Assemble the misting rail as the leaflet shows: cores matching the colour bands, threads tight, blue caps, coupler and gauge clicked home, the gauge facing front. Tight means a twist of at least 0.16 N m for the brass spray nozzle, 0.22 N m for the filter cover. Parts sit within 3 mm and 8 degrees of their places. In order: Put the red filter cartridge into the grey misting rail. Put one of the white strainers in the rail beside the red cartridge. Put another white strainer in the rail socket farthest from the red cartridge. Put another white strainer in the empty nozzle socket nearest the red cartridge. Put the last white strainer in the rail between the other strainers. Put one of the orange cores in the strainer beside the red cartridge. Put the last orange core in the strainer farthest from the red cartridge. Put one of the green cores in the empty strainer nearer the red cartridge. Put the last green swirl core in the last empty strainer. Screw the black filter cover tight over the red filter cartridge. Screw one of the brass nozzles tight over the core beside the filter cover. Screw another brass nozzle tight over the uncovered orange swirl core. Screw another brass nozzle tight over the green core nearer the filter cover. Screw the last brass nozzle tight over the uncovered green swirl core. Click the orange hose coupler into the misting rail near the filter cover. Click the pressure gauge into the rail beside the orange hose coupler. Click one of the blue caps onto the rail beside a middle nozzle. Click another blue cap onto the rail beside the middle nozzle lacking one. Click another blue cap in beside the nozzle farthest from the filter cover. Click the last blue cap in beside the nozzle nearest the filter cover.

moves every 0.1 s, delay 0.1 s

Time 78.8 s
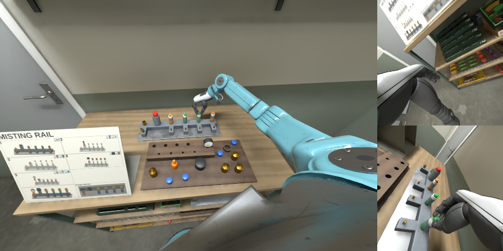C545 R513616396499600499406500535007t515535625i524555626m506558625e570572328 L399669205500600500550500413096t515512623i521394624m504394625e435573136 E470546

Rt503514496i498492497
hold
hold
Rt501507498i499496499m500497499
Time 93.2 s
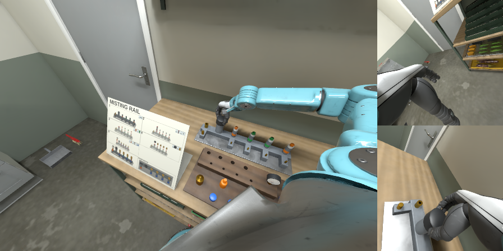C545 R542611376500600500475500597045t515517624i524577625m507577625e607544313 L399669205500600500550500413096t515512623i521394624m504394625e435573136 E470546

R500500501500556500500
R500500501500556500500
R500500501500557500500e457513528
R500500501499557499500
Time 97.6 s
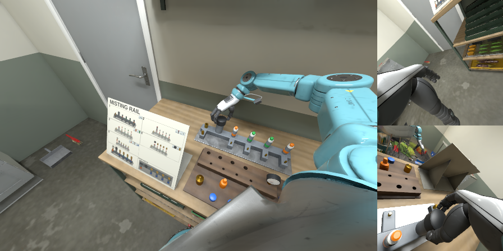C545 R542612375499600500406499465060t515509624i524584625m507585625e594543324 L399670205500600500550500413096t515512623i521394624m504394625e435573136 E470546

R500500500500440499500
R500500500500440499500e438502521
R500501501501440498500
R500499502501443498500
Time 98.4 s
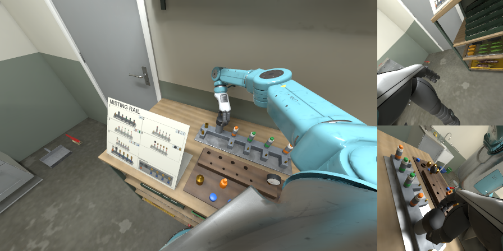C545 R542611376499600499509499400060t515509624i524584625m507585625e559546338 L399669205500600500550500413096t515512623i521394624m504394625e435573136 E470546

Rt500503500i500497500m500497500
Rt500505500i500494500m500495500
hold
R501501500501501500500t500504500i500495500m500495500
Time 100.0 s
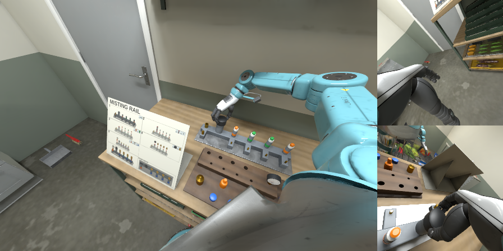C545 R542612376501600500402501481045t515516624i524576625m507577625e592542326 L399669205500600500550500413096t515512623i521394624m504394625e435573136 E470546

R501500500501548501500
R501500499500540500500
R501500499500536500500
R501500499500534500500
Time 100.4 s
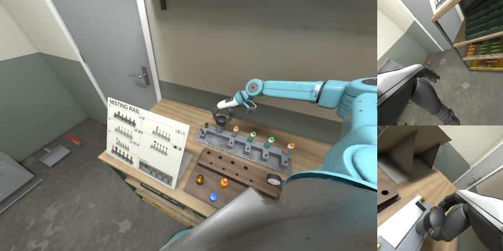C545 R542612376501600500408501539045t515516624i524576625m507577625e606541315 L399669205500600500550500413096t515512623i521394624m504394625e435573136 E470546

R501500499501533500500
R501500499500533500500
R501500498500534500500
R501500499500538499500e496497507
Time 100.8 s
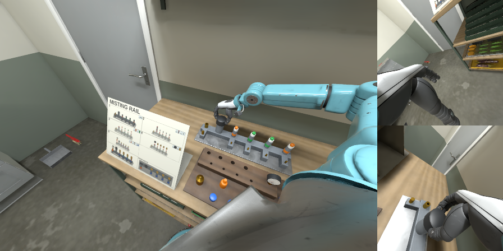C546 R542612376499600499442500581045t514516624i524576625m507577625e609540311 L399669205500600500550500413096t515512623i521394624m504394625e435573136 E470546

R501500499500541499500
R500500499500545499500
R500500499500551499500
R500500499500556499500
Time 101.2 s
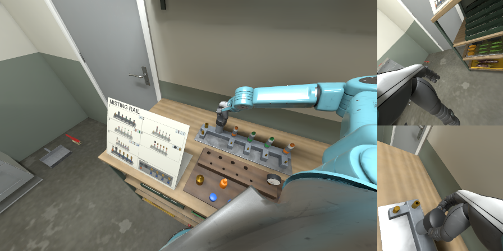C546 R542612376499600499500501600045t515516624i524576625m507577625e605540316 L399669205500600500550500413096t515512623i521394624m504394625e435573136 E470546

R500500499500559499500e458499533
R500500499500559499500
R500500499500559499500
R500500499499559499500
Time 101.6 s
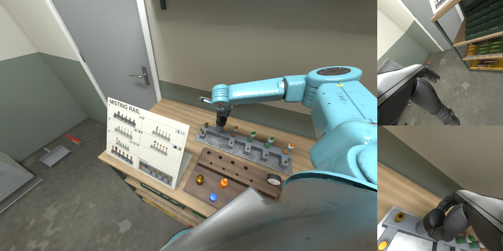C545 R542612376499600500574501567045t515516624i524576625m507577625e589540328 L399669205500600500550500413096t515512623i521394624m504394625e435573136 E470546

R500500499499559499500e458508517
R499500499499558499500
R499500499500558499500
R499500499500551500500e472503507
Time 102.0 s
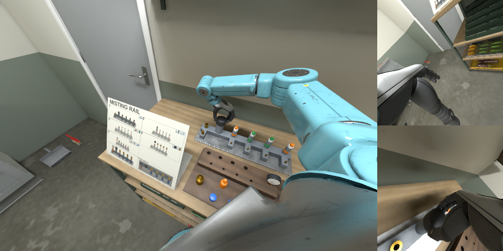C545 R542612376500600500599500487045t515516624i524576625m507577625e572544335 L399669205500600500550500413096t515512623i521394624m504394625e435573136 E470546

R499500499500530500500
hold
hold
Rt501524495i498487497m499487496
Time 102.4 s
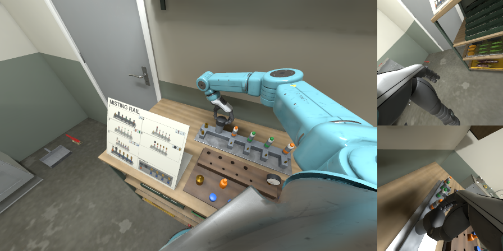C545 R542612376500600500587500452045t516516624i524576625m507576625e565545337 L399670205500600500550500413096t515512623i521394624m504394625e434573136 E470546

Rt500511499i499494500m500494499e499495501
Rt500499500i500501500m501500500
R499499500500498500500t500499500m500501500
R499500500500495500500t500498500i500501500m500502500
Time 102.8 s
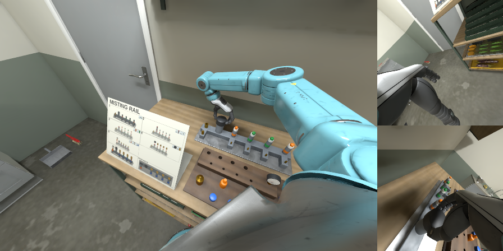C545 R542612376500600500588500452047t516515624i524577626m507577626e564544337 L399669205500600500550500413096t515512623i521394624m504394625e435573136 E470546

R500500500500489500500t500498500i500502500m500502500e503494500
R501500500500471500500t500496500i500503500m500503500
R501500500500452500500t499495500i500507500m500506500
R501500500500442500500i500505500m499505500
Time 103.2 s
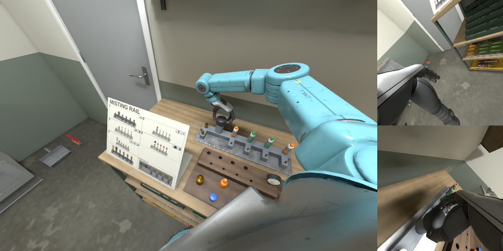C545 R542612376500600500596500470053t516512624i524580625m507580626e567542337 L399669205500600500550500413096t515512623i521394624m504394625e435573136 E470546

R500500500500440500500t499498500e536489488
R500500500500441501500t499500500
R500500500500441501500
R501500500500441500500
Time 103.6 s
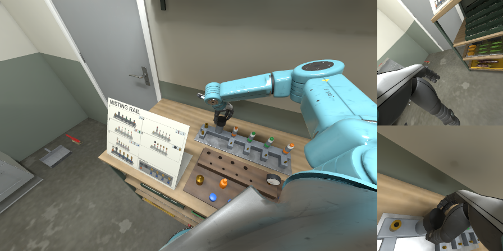C545 R542612376500600500579500562061t515509624i524585626m506585626e581538332 L399670205500600500550500413096t515512623i521394624m504394625e435573137 E470546

R501500500500440500500
R500500500500440500500
R500500500500442501500
R501500501500450501500
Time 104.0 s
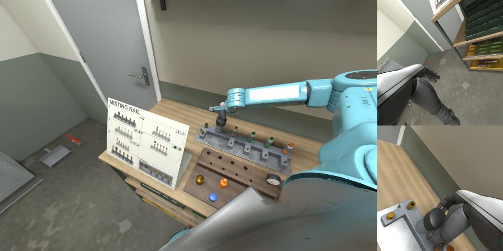C545 R542612376501600500503500600061t515509624i524585626m506585626e600539320 L399670205500600500550500413096t515512623i521394624m504394625e434573137 E470546

R502500501500458501500
R501499501500462501500
R501499502500464501500
R501499502500467501500
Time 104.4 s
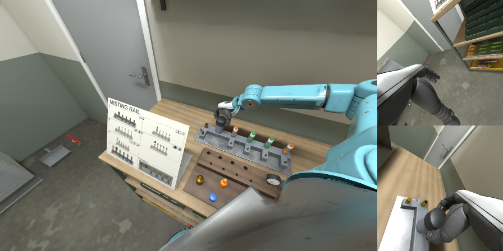C545 R542612375500600500444501583061t515509624i524585626m506585626e608540312 L399670205500600500550500413096t515512623i521394624m504394625e435573137 E470546

R500500501500468500500
R500500501500467500500
R500500501500465500500
R500500500500463500500
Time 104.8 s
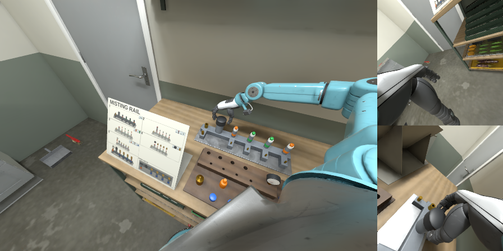C545 R543612376500600500413500548061t515509624i524585626m506585626e607540314 L399670205500600500550500413096t515512623i521394624m504394625e435573137 E470546

R499500500500461500500e482509517
R499500500500454500500
R499501500500446500500
R499499500500441500500
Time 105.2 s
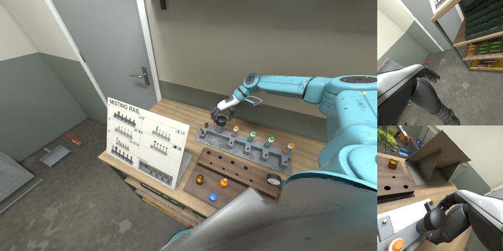C545 R542612376500600500401500488061t515509624i524585626m506585626e599542321 L399669205500600500550500413096t515512623i521394624m504394625e435573136 E470546

R499500500500439500500
R499501500500439499500
R499501499500440499500e437502522
R500500499500440498500
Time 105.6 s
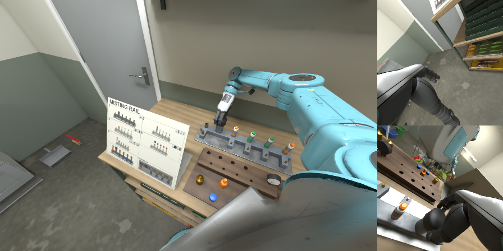C545 R542612376498600500445499416061t515509624i524585626m506585626e577547333 L399669205500600500550500413096t515512623i521394624m504394625e435573136 E470546

R501498501501442498500
R501499501500461498500
R501499501500484498500
hold
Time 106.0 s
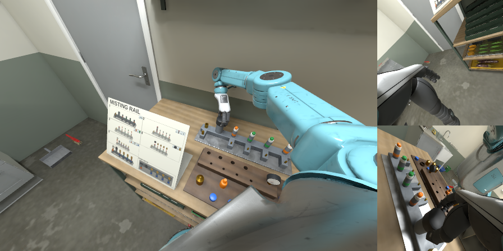C545 R542612376499600499508499400061t515509624i524585626m506585626e559547338 L399670205500600500550500413096t515512623i521394624m504394625e435573137 E470546

hold
hold
hold
Rt500505500i499495500m500495500
hold
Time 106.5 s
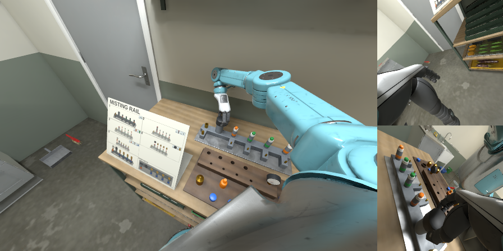C545 R542612376500600500509500400061t515509624i524585626m506585626e559547338 L399670205500600500550500413096t515512623i521394624m504394625e435573136 E470546

Rt500505500i500495500m500495500
R500500500500501500500t500504500i500495500m500494500
Rt500499500i500495500m500494500
R501500500500503500500t500499500i500495500m500494500
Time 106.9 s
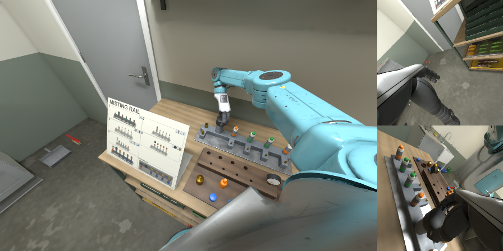C545 R542612376500600500509500400052t515513624i524580626m506580626e559547338 L399670205500600500550500413096t515512623i521394624m504394625e435573136 E470546

R500500500500511500500t500505500i500498500m500498499
R500500501501521500500t501516498i499494499m500493498
R500501501501537500500t502526495i499489498m500489496e524498497
R501501500500551500500t502526495i498487498m500486496
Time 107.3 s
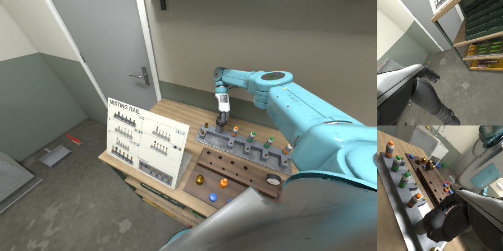C545 R542612376500600500493500400048t515514624i524577626m506577626e561547337 L399670205500600500550500413096t515512623i521394624m504394625e435573137 E470546

R501500500500557500500t502527494i498485497m500484495
R501500500500559501500e560493479
R501500500500559501500m499485496
R501500500500559501500
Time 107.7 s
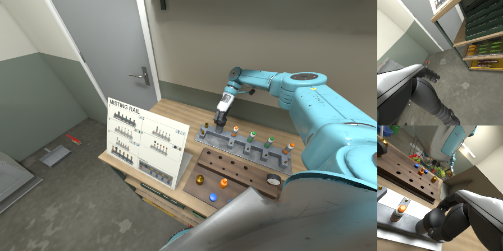C545 R542612376501600500425501434045t515516624i524576625m507576625e581545332 L399669205500600500550500413096t515512623i521394624m504394625e435573136 E470546

R501500500500558500500
R501500500501556500500
R501500500501549501500
R501500500501540501500
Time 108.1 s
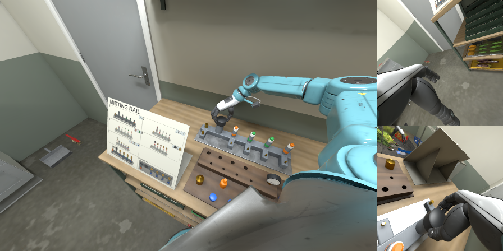C545 R542612376501600499400501502045t515516624i524576625m506576625e601542319 L399670205500600500550500413096t515512623i521394624m504394625e435573137 E470546

R501500499500535500500
R501500499500534500500
R501500499500534500500
R501500499501534500500
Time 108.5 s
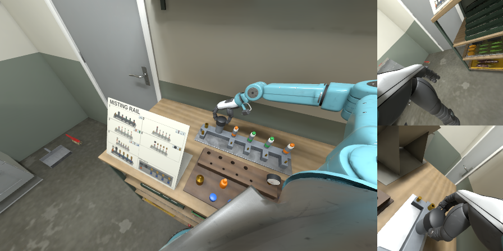C546 R542612376500600499421501562045t515516624i524576625m506576625e608541312 L399670205500600500550500413096t515512623i521394624m504394625e435573136 E470546

R501501499500534500500
R501500499500538500500
R501500499500543499500e489500513
R500500499500547499500
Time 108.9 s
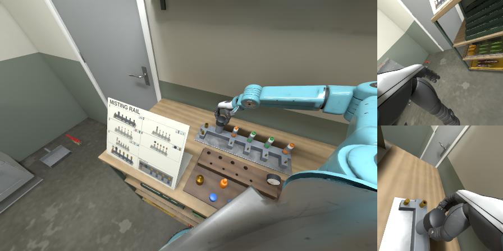C546 R542612376499600499461501592045t515516624i524576625m506577625e608541312 L399670205500600500550500413096t515512623i521394624m504394625e435573136 E470546

R500500499500553499500
R500500499500557499500e463502532
R500500499500559499500
R500500499500559498500
